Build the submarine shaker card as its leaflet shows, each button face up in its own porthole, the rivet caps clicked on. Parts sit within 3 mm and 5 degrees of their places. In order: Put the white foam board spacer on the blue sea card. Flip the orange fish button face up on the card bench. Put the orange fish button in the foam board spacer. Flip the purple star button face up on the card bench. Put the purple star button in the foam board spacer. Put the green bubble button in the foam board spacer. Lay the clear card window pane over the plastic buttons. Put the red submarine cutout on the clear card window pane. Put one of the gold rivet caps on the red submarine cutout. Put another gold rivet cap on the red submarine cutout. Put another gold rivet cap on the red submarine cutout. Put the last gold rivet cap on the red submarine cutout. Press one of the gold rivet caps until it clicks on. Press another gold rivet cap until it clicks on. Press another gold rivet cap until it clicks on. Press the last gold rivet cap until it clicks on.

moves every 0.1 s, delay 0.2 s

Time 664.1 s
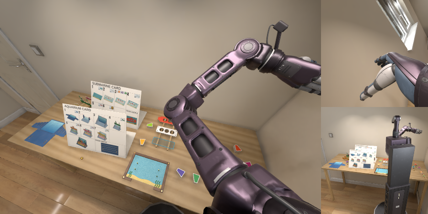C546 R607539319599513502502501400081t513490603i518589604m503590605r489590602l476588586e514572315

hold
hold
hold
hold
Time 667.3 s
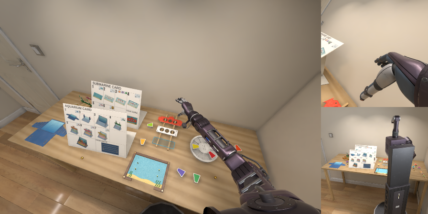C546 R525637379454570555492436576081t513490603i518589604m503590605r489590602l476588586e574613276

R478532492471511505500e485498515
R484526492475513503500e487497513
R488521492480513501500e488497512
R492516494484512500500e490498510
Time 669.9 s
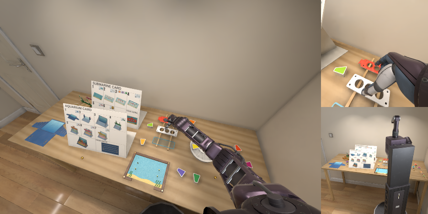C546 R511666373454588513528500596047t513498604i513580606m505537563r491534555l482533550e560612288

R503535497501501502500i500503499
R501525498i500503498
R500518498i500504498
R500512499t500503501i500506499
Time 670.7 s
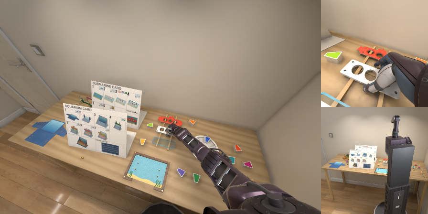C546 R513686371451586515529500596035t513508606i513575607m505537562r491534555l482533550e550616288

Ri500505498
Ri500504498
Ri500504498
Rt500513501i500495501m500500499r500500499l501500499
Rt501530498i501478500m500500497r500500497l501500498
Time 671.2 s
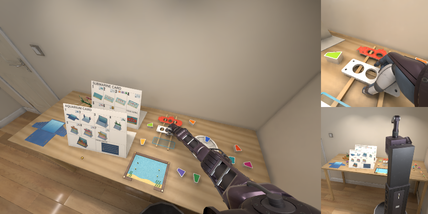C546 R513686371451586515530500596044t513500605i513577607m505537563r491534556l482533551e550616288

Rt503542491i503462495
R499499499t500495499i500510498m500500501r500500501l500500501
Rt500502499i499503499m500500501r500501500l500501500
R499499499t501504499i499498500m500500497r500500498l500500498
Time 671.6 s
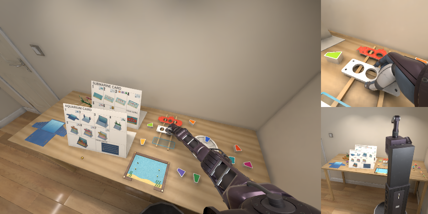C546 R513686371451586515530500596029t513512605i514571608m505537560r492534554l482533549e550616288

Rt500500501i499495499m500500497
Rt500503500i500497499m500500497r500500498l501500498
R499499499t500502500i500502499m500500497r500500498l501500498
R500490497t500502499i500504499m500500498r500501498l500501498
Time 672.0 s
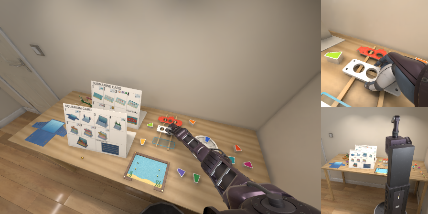C546 R513686371451586515530500596031t513511605i513573607m505537558r492534552l482533547e550616288

R503478494i500501500m500501500r500501499l500501499
R505474492m500500502r500501501l500500501
R505478491t500490500i500501500r500500502e524498491
R503486494m500499502l500499502
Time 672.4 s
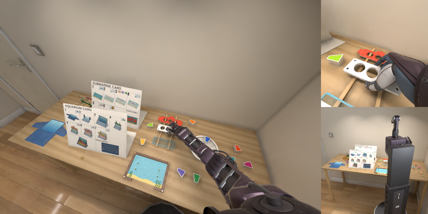C546 R514680370451586515530500596032t513512604i513576606m505537557r492534551l482534546e554616286

Ri500500499m500500505r500500502
R499499499t500495500i500502500m500500504l500500501
Ri500502500r500500502l500500501
Rl500500501
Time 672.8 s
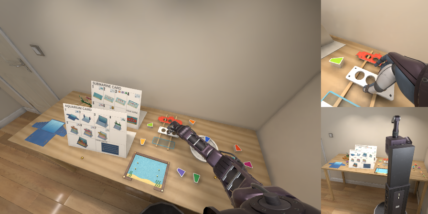C546 R515675368451586515530500595041t513503604i513576605m505536561r492534553l482533548e560616283

Rt500499500l500500501
Rr500500501l500500501
hold
hold
Rl501500501
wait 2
R502500496
R505500492500501499500
R506500491
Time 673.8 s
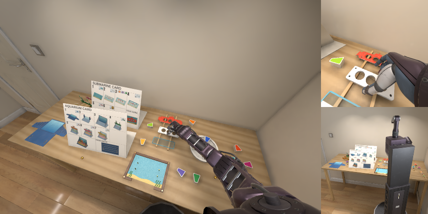C546 R515675368451586515530500596045t513500604i513578606m505537562r492534555l482533550e561616283

R505500492500501499500
R502500495500501499500
R500500498
hold
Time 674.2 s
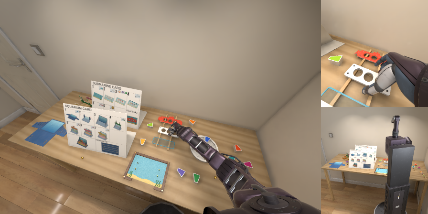C546 R517676365452586516531500595045t513500604i513578606m505537562r492534555l482533550e563617281

hold
hold
R497507505
R495515510
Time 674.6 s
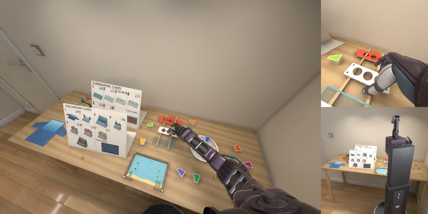C546 R517676365452587516531500595045t513500604i513578606m505537562r492534555l482533550e563617280

R494518511
R495517508
R497514504
R499511501
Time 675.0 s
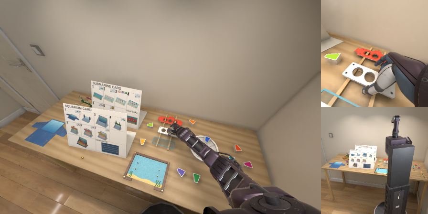C546 R516682369452586516531500595045t513500604i513578606m505537562r492534555l482533550e558617283

R500506500
hold
hold
hold
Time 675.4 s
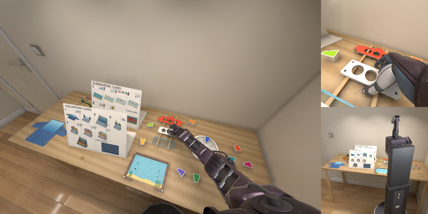C546 R516686370452586516531500595045t513500604i513578606m505537562r492534555l482533550e553617286

hold
Rt500505500i500497500
hold
Rt500505500i500497500
Rt500504500i500497500
Rt500504500i500497500
Ri500497500
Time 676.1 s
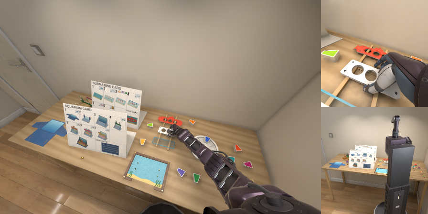C546 R516686370452587516531500595038t513505604i513575606m505537562r492534555l482533550e553617286

Rt500503500i500497500
Rt500503500i500497500
Rt500504500i500496500
Rt500502500i500498500
Rt501509499i501491499m500500498r500500499l500500499
Rt501516498i501484498m500500497r500500497l500500498
Rt501518498i501483498
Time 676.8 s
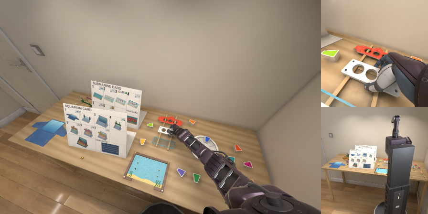C546 R516686370452587516531500595031t513509604i513571605m505537562r492534555l482533550e553617286

Rt501520497i502481497m500500497l501500498
Rr500500498l501500498
Rm500500497r500500498
Rr500500498l500500498
R497494496
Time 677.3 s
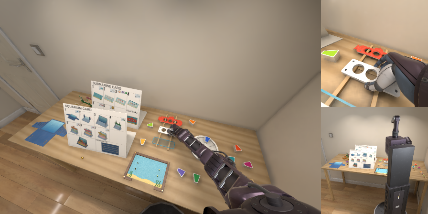C546 R516686370452587516531500595030t513511605i513569605m505537558r492534552l483533547e553617286

R494484490m500500498r500500498l500500498
R488480478
R482485465
R477490455m500501498r499501498l500501499e509514466
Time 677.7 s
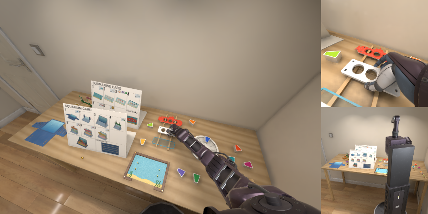C546 R514683368452587516531500595030t513510605i513569605m505537556r492534550l482533545e555618283

R474494452499499501500e506513466
R474496452e501512466
R474497452e497512465
R474496452500499500500t502520497r500501499l500501499
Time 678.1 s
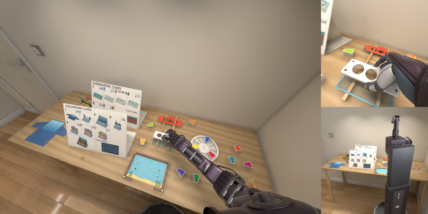C546 R506678352452587515531500595030t513510605i513569605m505538553r492535548l482534544e559623270

R474496453
R474496452
R474496452500499501500
R475496454
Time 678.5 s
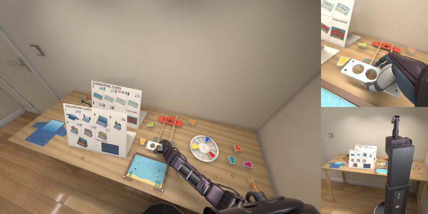C546 R496676332452586515530501595030t513510605i513569605m505538553r491535547l482535543e557628255

R476497457499499500500e490502471
R480498464499499500500
R485499473
R491499485
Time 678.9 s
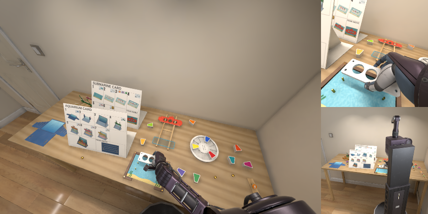C545 R486675313451586514529501596030t513510605i513569605m505538553r491536547l482535543e552630241

R495500494
R498500499
hold
hold
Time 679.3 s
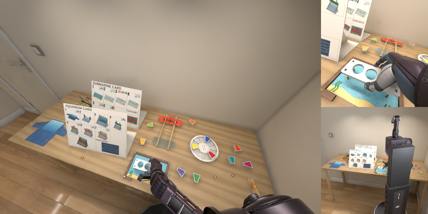C545 R482674306451586513529502596030t513510605i513569605m505538553r491536547l482535543e550630236

hold
hold
hold
R499501501
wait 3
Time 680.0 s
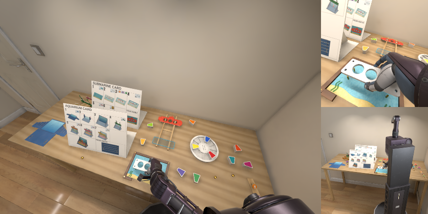C545 R482674306451586513529502596030t513510605i513569605m505538553r491536547l482535543e550630236

R498510501
R497518502500501500500
R497519502
R497515502500501500500
R498509501
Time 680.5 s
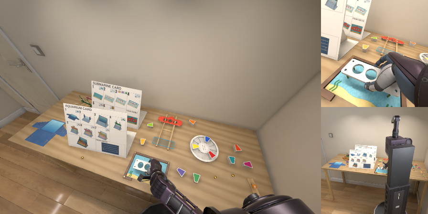C545 R481678306451586513529502596030t513510605i513569605m505538553r491536547l482535543e548630236

hold
hold
R499500500
hold
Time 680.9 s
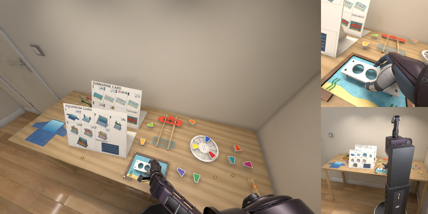C545 R481682307451586514530502595030t513510605i513569605m505538553r491536547l482535543e546630236

hold
hold
Rt503520497i501481498r500501500
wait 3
R499501499499501500500
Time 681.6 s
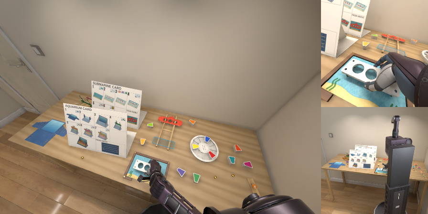C545 R481682307451586514530502595030t514511605i513570606m505538553r492536547l482535543e546630236

R499502499
R499503500
R500504500t500519497i501481497
R500504500
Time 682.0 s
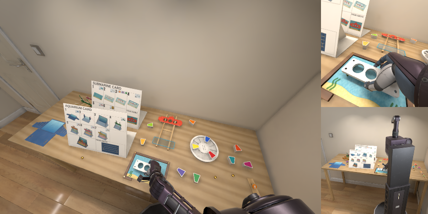C545 R481682306451586513531503595030t515511605i513570606m505538553r492536547l482535543e546630236

R499504500
R499504500
R499504500
R499506500
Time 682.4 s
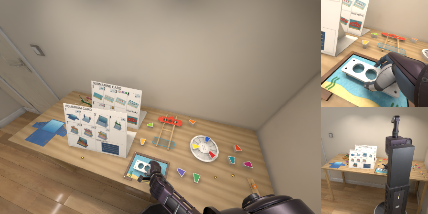C545 R481684306451586513531503595030t514511605i512570605m505538553r492536547l482535543e546630236

R499500500
hold
hold
Rt500520496
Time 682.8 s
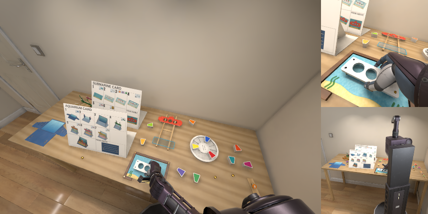C545 R481685306451586514531503595030t514511605i512570605m505538553r492536547l482535543e545630236

hold
hold
hold
hold
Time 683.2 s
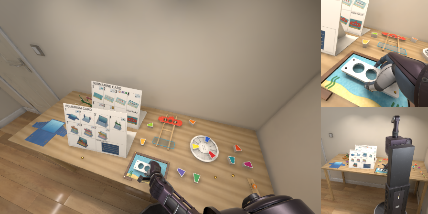C545 R481685306451586513531503595030t513511605i512570605m505538553r492536547l482535543e545630236

R500499500500499499500
R500499500500498499500
hold
R499501501
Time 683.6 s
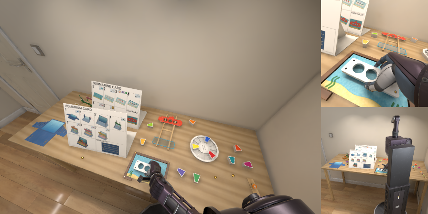C545 R481684306451586513530503595030t513511604i512570605m505538553r492536547l482535543e545630236

R499502500
R499503500
R499504500
R499505500t500519497
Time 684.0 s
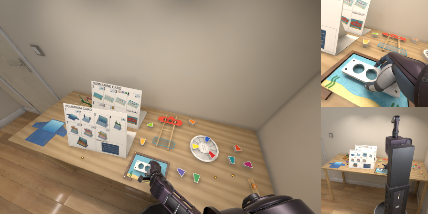C545 R481685306452587513529502596030t513511604i512570605m505538553r492536547l482535543e546630236

R499505500
R499506500
R499505500
hold
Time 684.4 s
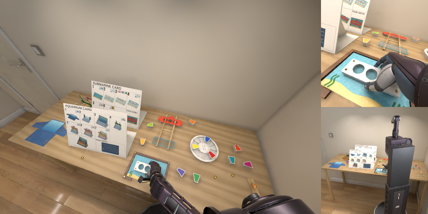C545 R481686306451586513529503596030t513511604i512570605m505538553r492536547l482535543e545631236

hold
Rt500512499i502488499
Rt500502500i500498500
R499501500t500498500i500502500
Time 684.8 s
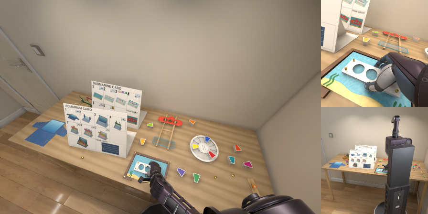C545 R481688306452587513529502596030t512511604i512570605m505538553r492536547l482535543e545631236

Rt500497500i500504500
Rt500492500i500508500m500500501r500499501l500499501
Rt500492500i500508500m500499505r500500503
Rt500495500i500508500m500500505r500499504l500498504
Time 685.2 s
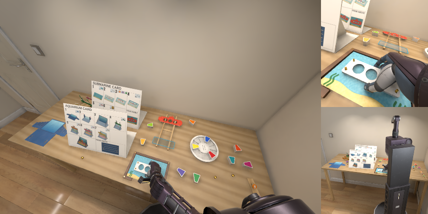C545 R481688306452587513529502596035t512507605i513572605m505538553r492536547l482535543e545631236

Rt500499500m500500505r500497504l500499503
Ri500503499m500500505r500498504l501499505
hold
Ri500500499r500500502l501500503
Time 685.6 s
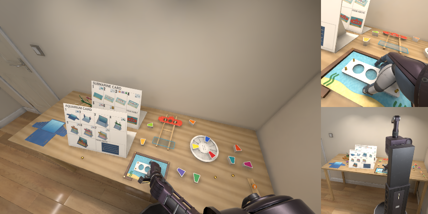C545 R481688306452587513529502596045t512501605i513581606m505537559r492534552l481533546e545631236

Ri500498500r500500502
Ri500496501m500500501l500500501
R501496500t500508500i500488501
R506484499500501500500t500511500i500486501
R517477497500504500500t500510500i500489500e520496494
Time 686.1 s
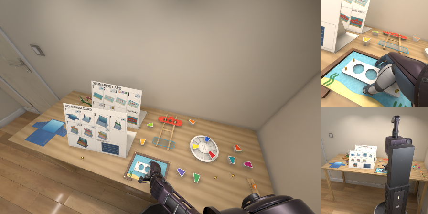C545 R481688306451587513529502596044t513502605i513580605m505537562r492533555l482533550e545631236

R533481494500508500500t500508500e528494488
R546489491500512500500t500498500e530491480
R552496490500514499500t500502499i500492499m500500499l500500499
R553499489500514499500t500503500i500497500m500499500l501500500
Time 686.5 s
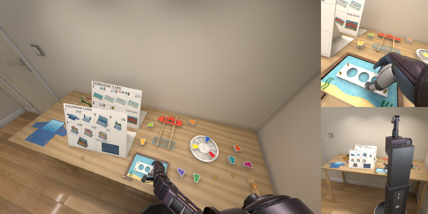C545 R488681305452587515535503594026t512513605i513565606m505537563r492534555l482533550e552629233

R552500490500514499500t500507499i500494499m500500499l500500499
R552499490500514499500t500502500i500501500m500500501l500500501e522485478
R553499491500515499500t500501500e521484480
R553500491500515499500e519484481
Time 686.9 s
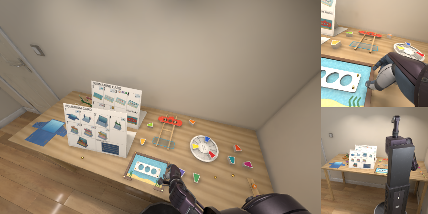C545 R510679301457587524552503585020t513516604i513561605m505536562r492533555l482533550e562624223

R553500490500514499500
R552500490500514499500
R552499490500514499500l500500499
R553500490499515499500e513484487
